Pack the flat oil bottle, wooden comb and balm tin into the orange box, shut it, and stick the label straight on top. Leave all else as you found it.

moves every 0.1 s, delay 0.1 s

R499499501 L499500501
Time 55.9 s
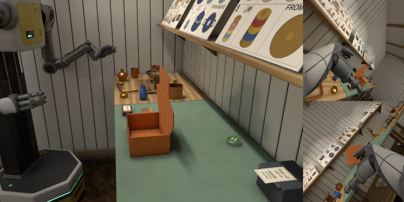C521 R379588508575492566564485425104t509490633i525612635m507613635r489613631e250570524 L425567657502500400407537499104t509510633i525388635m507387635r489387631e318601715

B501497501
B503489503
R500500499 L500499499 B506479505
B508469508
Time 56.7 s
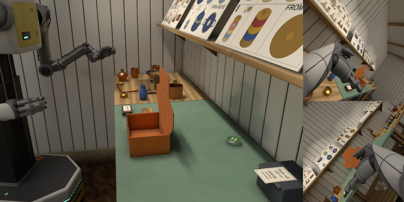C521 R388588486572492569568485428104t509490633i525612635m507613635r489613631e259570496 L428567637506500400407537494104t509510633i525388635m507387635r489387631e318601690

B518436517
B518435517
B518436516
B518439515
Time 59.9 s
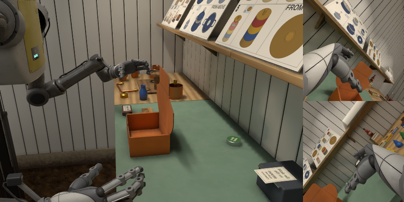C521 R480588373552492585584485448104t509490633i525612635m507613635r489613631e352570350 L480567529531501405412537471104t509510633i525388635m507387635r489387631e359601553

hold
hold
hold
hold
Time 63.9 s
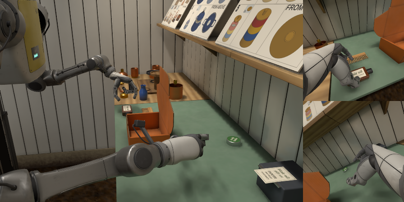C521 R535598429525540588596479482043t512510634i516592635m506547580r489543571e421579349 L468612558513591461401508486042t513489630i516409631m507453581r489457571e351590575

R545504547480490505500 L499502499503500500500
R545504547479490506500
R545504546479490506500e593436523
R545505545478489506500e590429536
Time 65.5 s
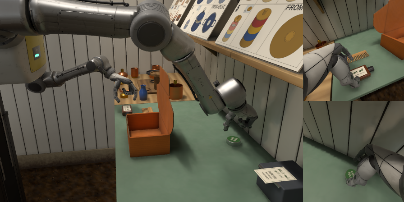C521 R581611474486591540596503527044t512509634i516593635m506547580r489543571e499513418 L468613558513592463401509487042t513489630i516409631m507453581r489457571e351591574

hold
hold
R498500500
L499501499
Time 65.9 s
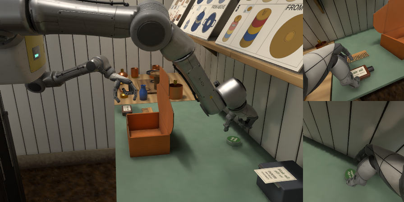C521 R581612474486591540596503527044t512509634i516593635m506547580r489543571e499513418 L468613558513592463401509487042t513489630i516409631m507453581r489457571e351591574

L499508499
L499516499
L499522498
L499524498t501498498i500502498
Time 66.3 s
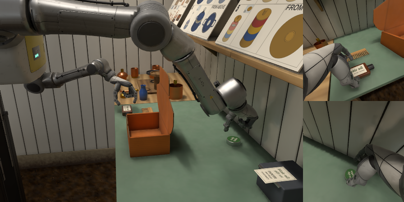C521 R581612474486591540596503527044t512509634i516593635m506547580r489543571e499513418 L468619558513592463401509487042t513489630i516409631m507453581r489457571e350591572

L499520499501499500500t501495495i500505495
L499513499t501495495i500505495
L499507499t501496496i500505495
L499503499t501497497i500505497
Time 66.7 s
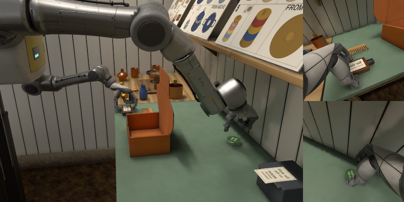C521 R581612474486591540596503527044t512509634i516593635m506547580r489543571e499513418 L468626558513592464401509486033t514483624i517416625m507453581r489457571e349593569

L499501499i499500500
Lt499499503i500503500m500500499
Lt499493503i501509498m500500497r500499497
L499498500t500487501i502515496m500500496r500500497
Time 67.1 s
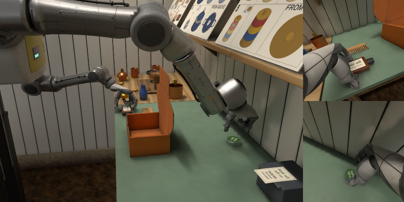C521 R581612474486591540596503527044t512509634i516593635m506547580r489543571e499513418 L468626558513592464401509486031t514482626i516418625m507453579r489457571e349593569

L499494500t500484498i502515496r500500497
L500488499t501484496i503514495m500500497r500500497
L500481499500500500500t501483494i502516495m500500497r500500497
L502476497500500501500t501483494m500500497r500500497
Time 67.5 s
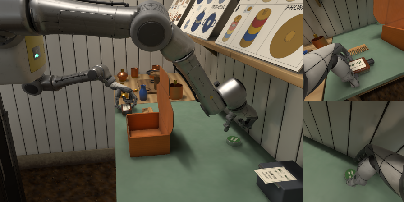C521 R581612474486591540596503527044t512509634i516593635m506547580r489543571e499513418 L468622558513592464401508486030t514482625i517419624m507453575r489456566e349592570

L506470492500500503500t501483495m500500497r500499497
L513467485500500505500t501483496m500500497r500499497e534505509
L521469475500500505500t501484496m500500497r500499497e545510503
L526474466t501484496m500500497
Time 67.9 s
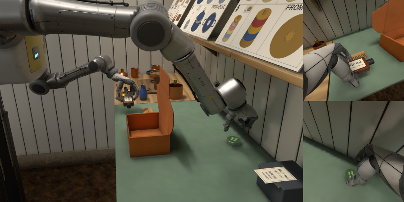C521 R581612474486591540596503527044t512509634i516593635m506547580r489543571e499513418 L473610551508593464401503486030t514482624i516419624m507453571r489455562e362594573

L527479461499500500500t501484496m500499497r500499498
L525483459499500498500t501484497
L522485456498500497500t501484497r500498499
L518486454498500496500t501484497
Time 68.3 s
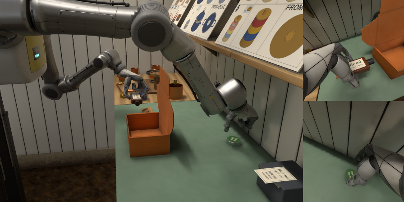C521 R581612474486591540596503527044t512509634i516593635m506547580r489543571e499513418 L484602534509592463401504485030t514482623i516419624m507452568r489454560e378600565

L514487452499500496500t501483497
L510488451500501496500t501483497
R497499499 L506491450500501496500t501483497
L505494449t501483497e518504476
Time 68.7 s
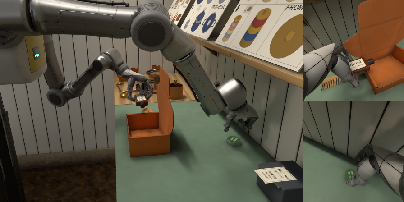C521 R581612474486591540596503527044t512509634i516593635m506547580r489543571e499513418 L489598513514591462402510486030t514482624i516419624m507452568r489453560e387604551

L505498448t501483496e522501487
L507501450t500483496e527498495
L508503453500501500500t500483496e530496500
L508505457501501500500t500484497i502515496e531494500
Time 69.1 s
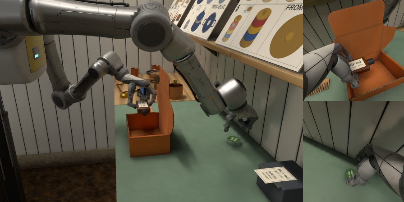C521 R581612474486591540596503527044t512509634i516593635m506547580r489543571e499513418 L492598491515592463402510486030t514482623i516419624m507452568r489453560e398603547

L507505464501501501500t500484497e530493502
L506504472t500484497e525494499
L505503481t500483497e518495499
L503502487t500483497e513496500
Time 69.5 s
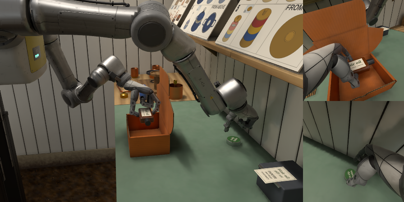C521 R581612474485591540596503527044t512509634i516593635m506547580r489543571e499513418 L495601478514592464401509487030t514482623i516419624m507452568r489453560e408601546

L500500494500500500500t500483497e508497501
Lt500483496
Lt500483496
Lt500483496
Lt500484497
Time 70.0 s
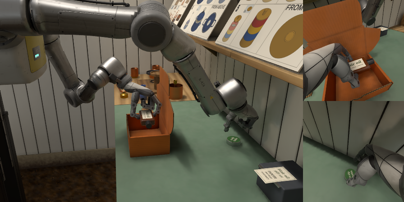C521 R581612474486591540596503527044t512509634i516593635m506547580r489543571e499513418 L495601476513592464401509487030t514482623i516419624m507452568r489453560e409600546

L499499500t500484497
Lt500484497
L498498500t500483497
Lt500483497
Lt500483497
Lt500483496
Lt500483496
R497504500 L499503501t500483496
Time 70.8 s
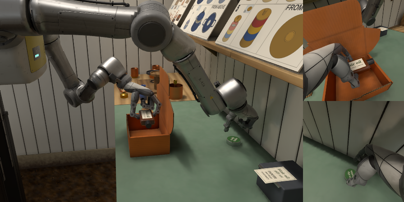C521 R581612474486591540596503527044t512509634i516593635m506547580r489543571e499513418 L495601476513592464401509487030t514482623i516419624m507452568r489453560e409600546

R496513499e499519503 L499510501t500484497
R496520499e497527502 L499518500t500484497
R497525499500500500500t500499500e494534504 L499524500t500484497
R497523499t500503500i500496500e494533506 L499528501t500483497
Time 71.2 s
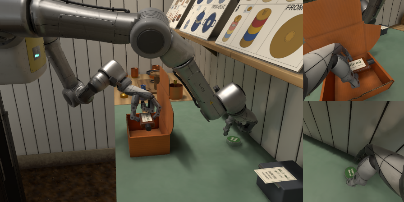C521 R581618474485591539596504527044t512509634i516593635m506547580r489543571e498522419 L495607476513592464401509487030t514482623i516419624m507452568r489453560e405601547

R497517499i501495500e494526505 L499530501t500483497
R497508499i500495500 L499529500t500483497
R497502500t500503500i500495500 L499524500t500484496i502514496
Ri500495500 L498519500t500492499i501507499
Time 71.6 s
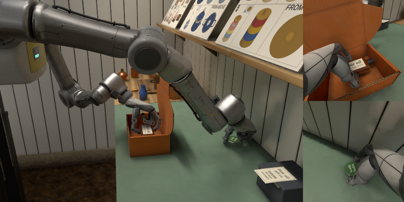C521 R581625474485591540596504528039t512512634i516587635m506547580r489543571e497528419 L496620477513592464401509487030t514482624i516419624m507452568r489453560e400603548

R497499500t500502500i500495500 L498514500500499500500t500500501i500501500
Rt500502500i500495500 L499507500t500501501i500499500
Rt500502500i500495500 L499502500t500501501
R497495499t500503500i500499500 Lt500500501i500500499
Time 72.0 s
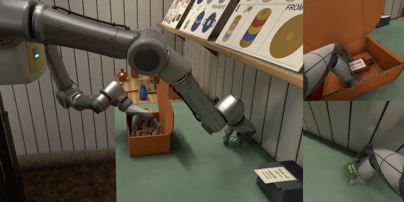C521 R581625474485591540596504528034t513514634i516582635m506547580r489543571e497529419 L495625477513592464401509486033t514484625i516417624m507452568r489453560e398603547

R497490499t500504499i501495499r500500499 Lt500501502i500499500
R497483499t500512499i501486498m500500497r500500497e503488493 L499496500t499507505i500496503
R497477499499499500500t501520497i502478495e504483492 L499491500t499504504i500496504
R492473492497498500500t501521497m501500496r501500497e506472486 L499485500t500501502i500496504m500501503r500501503
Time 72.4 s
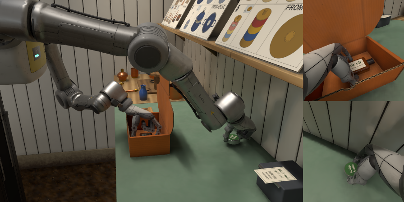C521 R581621474485591539596504527032t513515634i516580635m506547578r489543569e498523416 L495624477514592464401509486039t513488629i516414626m507452568r489453560e399603547

R483474483495497501500t502524496i503478495m501500497r500500497 L499481501t501497499i500499502m500501506r500501505
R474478473496497502500t502524496m500500497r500500497 L499472500t501498498m500500506r500501506e514496503
R466486465498497503500t502523496m500500497r500500497 L499464500m500500507r500501506
R462491460499497504500t502523496m500500497r500501497 L496463508499501502500t499503502i500497503m500500506r500502505
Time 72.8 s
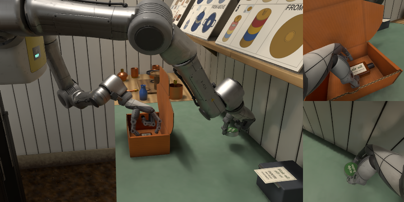C521 R573611465483593533595506531031t513516634i517579635m507547574r489543566e498509398 L495614477514592464401509486037t513486628i516412629m507453574r489454566e403602548

R461493460500497504500t502523496m500500497r500501497 L491467521499502503500t499503502r500502504
R460492463501498504500t502523496m500500497r500501497 L485475535499502503500m500500502
R459491465502498504500t502523496m500500497r500501498 L480483544499501503500m500500501e489493535
R459490466502498504500t502523496m500501498 L479491548500501503500
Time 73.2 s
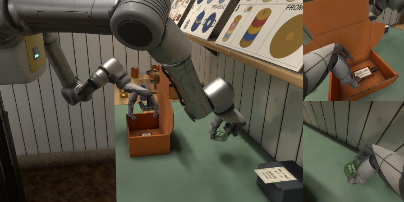C521 R557607449479592533594510533031t513516634i517579635m507547570r489544562e491504374 L491602487510592462401505488042t513489630i516409632m507453580r489457571e402599558

R458490466501499504500t502523496m500501498r500502499 L480497549501500503500
R457488468501500504500t502523496m500501499 L483502549
R455487470502500503500t502523496m500501499 L488507549501499502500
R454485474502500503500t502523496 L495511550502498502500
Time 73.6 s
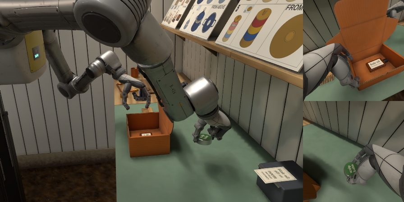C521 R540602435476591535593512534032t513516634i517579635m507548568r489546561e479500354 L484601508507593463401502488042t513489630i516409632m507453580r489457571e390595574

R453485477502500503500t502523496 L502513550e481483532
R452484485502501502500t502523496 L508514549501498501500e486482530
R449483492502502502500t502523496 L512514548
R449484503502502502500t502523496 L515513546502499500500
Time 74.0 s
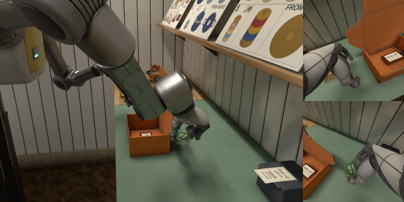C521 R520595427475589537594513532032t513516634i517579635m507549567r489547560e464497339 L486607529505593464401500485042t513489630i516409632m507453580r489457571e384587586

R451487515502503501500t502523496e483505486 L516511544
R458491528501504500500t502523496 L515510539
R466495539501504499500t502523496 L512508531
R473500546500504499500t503523496 L509507523501500500500
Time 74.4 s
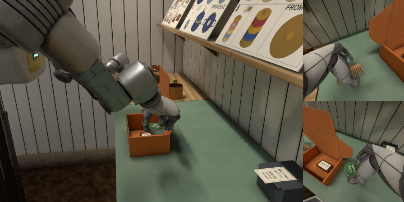C521 R501590436478589540595512527032t513516634i517579635m507549567r489547560e461503336 L493612547505594466401500485042t513489630i516409632m507453580r489457571e384582594

R479503549500504498500t503523496e532531528 L506507516500501500500
R484505551500503498500t503523496 L503505509500501500500
R488507552500503498500t503523496 L500501504
R490509551500503498500t503523496e534533547
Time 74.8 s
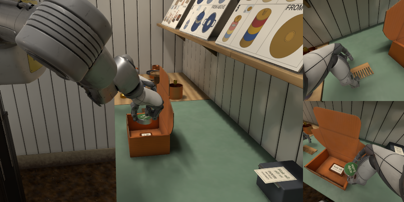C521 R494591458482589541597509522032t513516634i517579635m507549567r489547560e475517350 L496615553504594466401500486042t513489630i516409632m507453580r489457571e385580596

R492510551500503497500t503523496e531532551
R494510550500503497500t503523496e526531553
R496511548500503498500t503523496e521527552
R498510542500503498500e516522547
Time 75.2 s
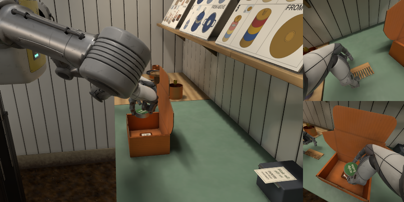C521 R492596480487590541598506517032t513516634i517579635m507549567r489547560e487530372 L496615553505594466401500486042t513489630i516409632m507453580r489457571e385580595

R498508535500502498500e511517540
R498506526500502498500e507513531
R499504518
R499502510
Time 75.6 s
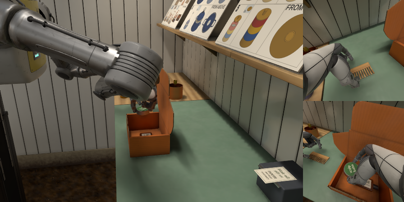C521 R492600494490591541599504514032t513516634i517579635m507549567r489547560e491536386 L495615553505594466401500486042t513489630i516409632m507453580r489457571e385580595

hold
hold
hold
hold
